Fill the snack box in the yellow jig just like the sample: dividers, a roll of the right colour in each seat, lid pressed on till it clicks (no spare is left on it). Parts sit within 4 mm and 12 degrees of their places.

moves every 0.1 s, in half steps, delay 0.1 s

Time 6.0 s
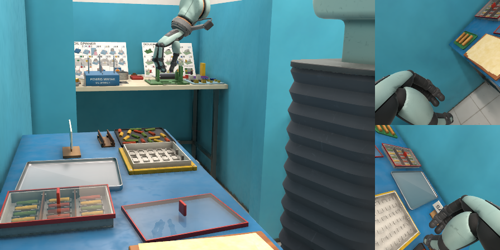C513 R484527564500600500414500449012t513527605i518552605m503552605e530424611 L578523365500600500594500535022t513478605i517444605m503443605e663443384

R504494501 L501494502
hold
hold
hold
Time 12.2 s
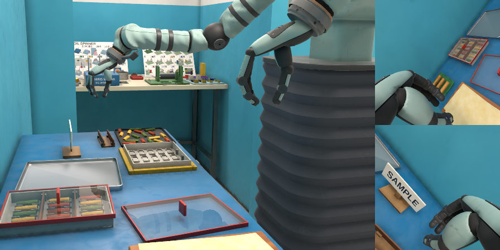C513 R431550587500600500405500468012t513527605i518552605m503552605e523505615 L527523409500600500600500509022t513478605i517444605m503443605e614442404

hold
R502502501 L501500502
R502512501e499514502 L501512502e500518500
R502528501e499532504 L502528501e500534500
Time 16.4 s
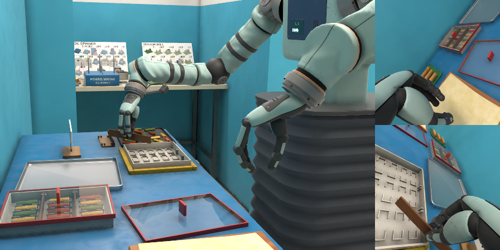C513 R459575556498600501467500406000t513534606i518545606m503545606e525534621 L527549409500600500600500509022t513478605i517444605m503443605e612466404

R586498411499418498500
R569502429499446498500
R548506451499476498500
R527504476498492499500
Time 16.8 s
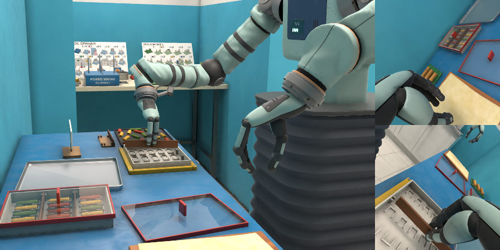C513 R477575537499600500522501403000t513534606i518545606m503545606e521534611 L527549408500600500600500509022t513478605i517444605m503443605e612466404

hold
hold
hold
R499500502501496496500
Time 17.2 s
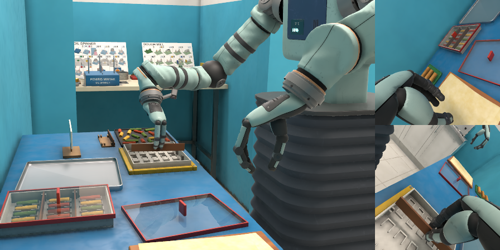C513 R480576534499600499526500403000t513534606i518545606m503545606e521535609 L527549409500600500600500509022t513478605i517444605m503443605e612466404

R499502502500494492500
R499504502501496490500
R499504502500496492500
R499500502499498496500
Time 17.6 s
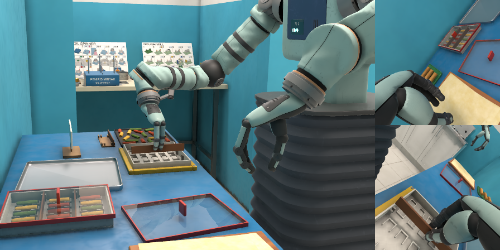C513 R480577534504600500529499404000t513534606i518545606m503545606e519534608 L527549408500600500600500509022t513478605i517444605m503443605e612466404

R501498502501500498500
hold
hold
R501498502
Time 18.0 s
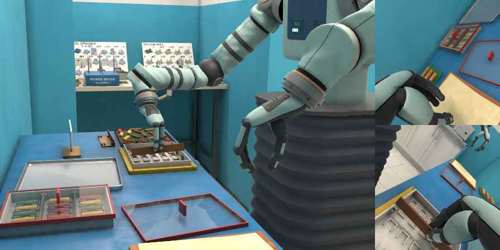C513 R480577534506600500530498404000t513534606i518545606m503545606e519534607 L527549408500600500600500509022t513478605i517444606m503443605e612466404

R499500502
R499504502
R501506502
R499504502
R498500501
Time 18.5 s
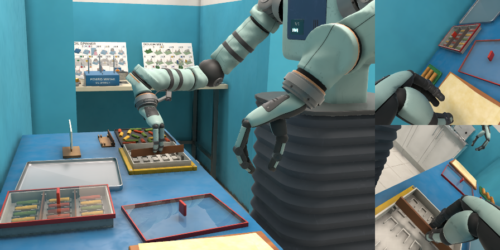C513 R480579534506600500530499404000t513534606i518545606m503545606e519534606 L527549408500600500600500509022t513478605i517444605m503443605e612466404

R498500501499500504500
R501500502498500508500
R503502503498500508500
R503506503
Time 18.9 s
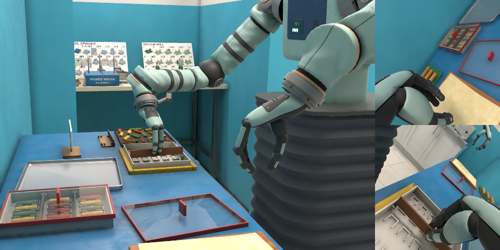C513 R479579534504600500530499404000t513534606i518545606m503545606e520535607 L527549408500600500600500509022t513478605i517444605m503443605e612466404

R503510503
R503512503
R501512502
R501510502
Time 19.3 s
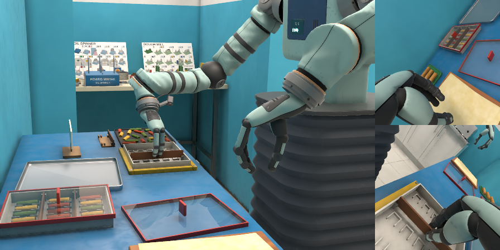C513 R479582534502600499530499405000t513534606i518545606m503545606e521536606 L527549408500600500600500509022t513478605i517444605m503443605e612466404

R501508502
R501504502t500510496
hold
hold
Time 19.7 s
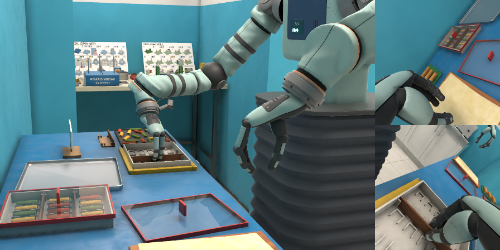C513 R479584534502600499530499405000t513534606i518545606m503545606e521536606 L527549408500600500600500509022t513478605i517444605m503443605e612466404

R501500502t500505499i499497499m500498499
Rt500500501i500501500m500499500
R501498502t500499500m500501500
Rt500499500i500502500m500502500
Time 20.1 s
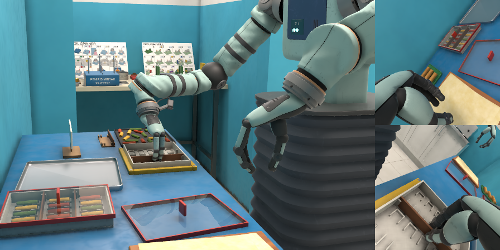C513 R479584534502600499530499405001t512532606i518546606m503545606e521536606 L527549408500600500600500509022t513478605i517444605m503443605e612466404

R501496502t500498499i500502500m500503500
R501494502t500497500i500503500m500503500
R501490502t500493499i500506499m500506499
R499482502t500495499i500504499m500504499
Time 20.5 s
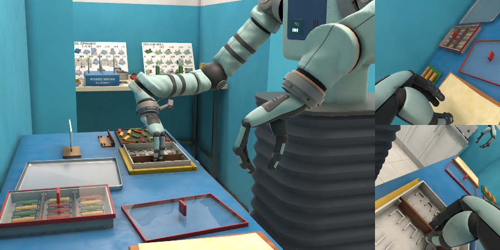C513 R479584534502600499530499405006t512530606i518548606m503548606e521536606 L527549409500600500600500509022t513478605i517444606m503443605e612466404

R497464505t500497499i500503500
R490452516500504500500m501501500
R467460547500524500500
R443472580500548500500t500501500e513494551
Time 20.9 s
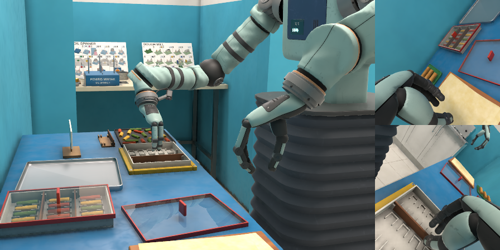C513 R477576537502600500526499403013t512526605i518552606m503552605e519534609 L527549408500600500600500509022t513478605i517444605m503443605e612466404

R436486593500568500500i500499500
R436494593502580501500
R435498590501586502500
R435498588501586502500
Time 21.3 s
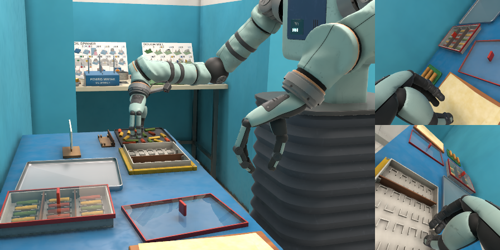C513 R463574556502600499473500404012t512527605i518551606m504552605e524533621 L527549409500600500600500509022t513478605i517444605m503443605e612466404

R435498588501586502500e526508519
R435498588501586502500e519510505
R435500588501584502500e509508496
R438502585503578503500
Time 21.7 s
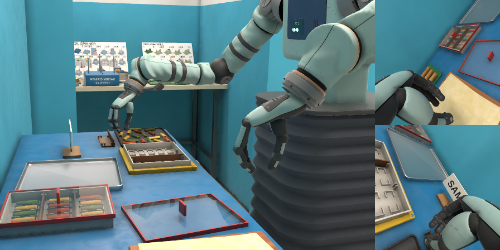C513 R448574576501600499420500440012t512527605i518551606m504552605e529534626 L527549409500600500600500509022t513478605i517444606m503443605e612466404

R450508570503552503500
R466512549501524502500
R483510526502510501500
hold
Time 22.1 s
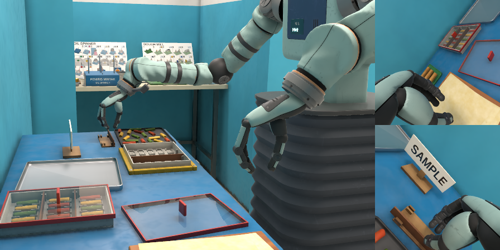C513 R438576589500600499405500469012t512527605i518551606m504552605e528534625 L527549409500600500600500509022t513478605i517444606m503443605e612466404

hold
hold
hold
hold
R500498500
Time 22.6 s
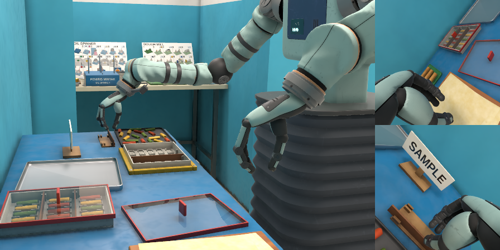C513 R438576589500600500405500470012t512527605i518551606m504552605e528534624 L527549409500600500600500509022t513478605i517444605m503443605e612466404

hold
hold
hold
R504516501
R506534502499502502500
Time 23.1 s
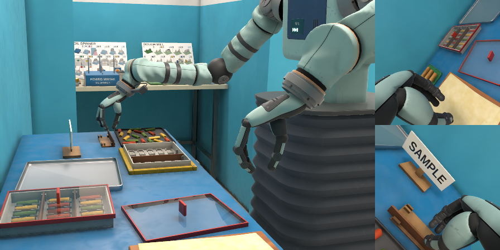C513 R438576589500600500405500470012t512527605i518551606m504552605e528534624 L527549409500600500600500509022t513478605i517444606m503443605e612466404

R504532501
R502522501500502500500
R502510501
hold
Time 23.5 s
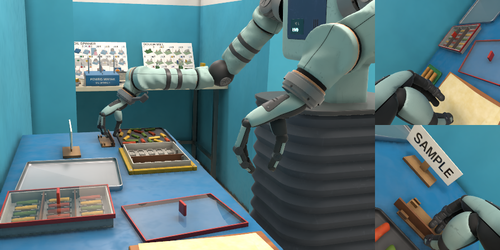C513 R438583589500600500404500471012t512527605i518551606m504552605e529536622 L527549409500600500600500509022t513478605i517444606m503443605e612466404

hold
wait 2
R500498500t500503500i500496500m500498500
Rt500505500i500494500m500495500
Rt500505500i500494500
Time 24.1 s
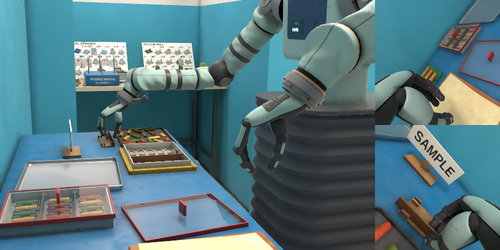C513 R438584589500600500404500471011t512528605i518551606m504552605e529536622 L527549409500600500600500509022t513478605i517444606m503443605e612466404

R501494502t500505500i500493500m500495500
R501482502t500505500m500495500
R505470497500498500500t500501500i500498499m500495500
R522458481500484500500t500504499i499496499m500500499
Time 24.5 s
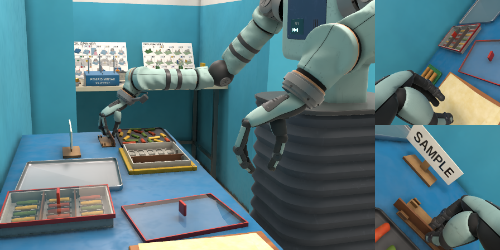C513 R438582589500600500404500471001t512532605i518545606m504546605e529535623 L527549409500600500600500509022t513478605i517444606m503443605e612466404

R539454463500464500500t501509497i499494498m500500499
R553468448500442500500
R563486436498422499500m500497499
R565496435499412498500
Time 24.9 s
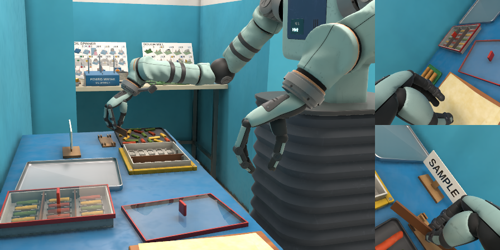C513 R446575581499600501415500447000t512533605i518544606m504546605e530534627 L527549409500600500600500509022t513478605i517444605m503443605e612466404

R563498434499412498500e483492495
R564498432499412498500e478496482
R566498431499410498500e472496474
R568496431499410498500e468494465
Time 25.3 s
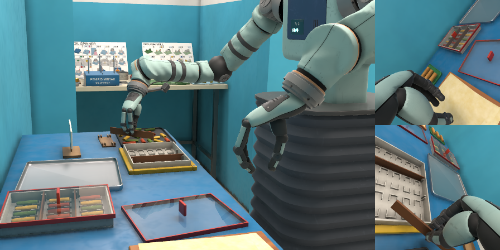C513 R459575566499600501465501406000t512533605i518544606m504546605e527532627 L527549409500600500600500509022t513478605i517444606m503443605e612466404

R565498435499418498500
R554502444499442498500
R542506457499470498500
R525504478498488499500
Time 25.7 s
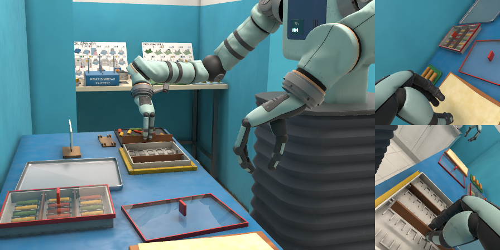C513 R472575552499600500521501402000t512533605i518544606m504546605e522531620 L527549408500600500600500509022t513478605i517444605m503443605e612466404

R510500494
hold
hold
R499500502497506495500
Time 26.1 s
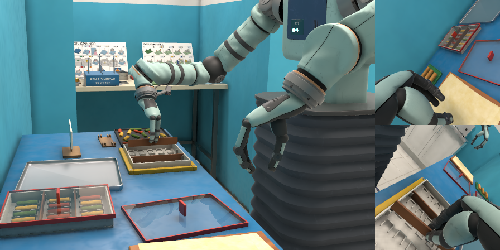C513 R476576549499600500527500404000t512533605i518544606m504546605e522532618 L527549409500600500600500509022t513478605i517444606m503443605e612466404

R499502502496510493500
R501504504496512493500
R501504504496512493500
R501500502497508495500
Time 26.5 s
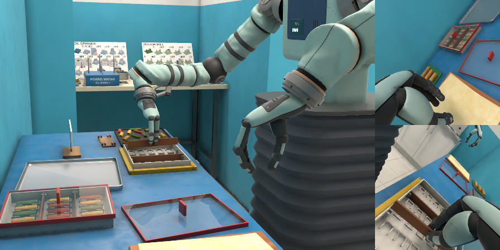C513 R476577549504600497520497402000t512533605i518544606m504546605e523533618 L527549408500600500600500509022t513478605i517444606m503443605e612466404

hold
hold
R501498502
R501500502
R501504502
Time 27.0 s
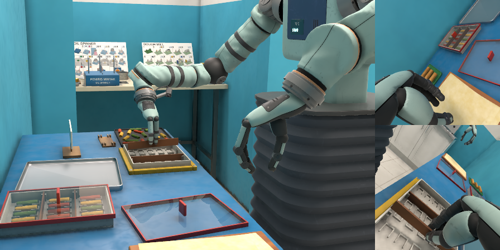C513 R476577549506600496517495402000t512533605i518544606m504546605e523533618 L527549409500600500600500509022t513478605i517444605m503443605e612466404

R499506502
hold
R498500499
R498500499498500506500
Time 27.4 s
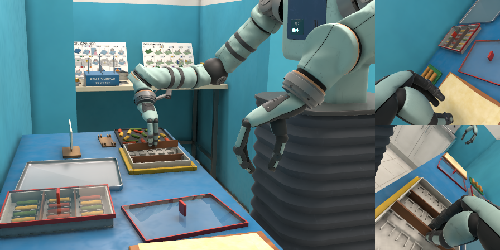C513 R475578549506600496517495402000t512533605i518544606m504546605e523534618 L527549409500600500600500509022t513478605i517444605m503443605e612466404

R501502502498500508500
R503502503498500506500
R503504503
R503510503
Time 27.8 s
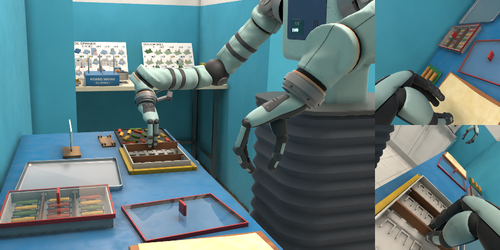C513 R475579549502600495517495402000t512533605i518544606m504546605e524535618 L527549409500600500600500509022t513478605i517444606m503443605e612466404

R504514501
R502512501
R501510502
R501506502
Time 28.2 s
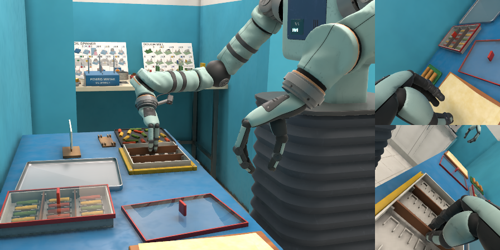C513 R475582549502600495517495402000t512533605i518544606m504546605e525536617 L527549409500600500600500509022t513478605i517444606m503443605e612466404

R501504502
hold
hold
Rt501506498i500496499m500498499
